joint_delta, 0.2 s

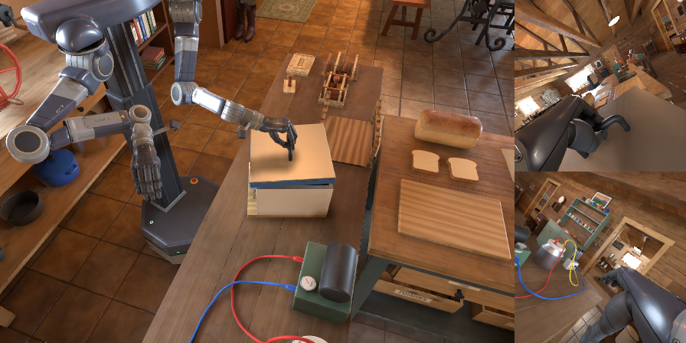R joints 75 71 -129 131 -19 -102 109, 410 -339 292, 44 -37 -82, 63 -53 57, 96, tips 15 -12 123, 21 106 124, 4 106 125, -13 107 122, -28 104 102. L joints -60 33 47 78 -74 -50 62, 625 85 241, 51 15 -85, -71 -47 -52, 0, tips 15 -40 123, 21 -51 125, 4 -45 123, -12 -47 120, -26 -56 108. Torso joints 702. Base. Camera 1000 -665 1065, -37 54 -76, 83 56 -1

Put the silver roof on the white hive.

R500500499500499500501500t500500500i500500500r500500500 L516514495476488510507500t503473487i498518491m500504498r500501499l500500500 B500500500
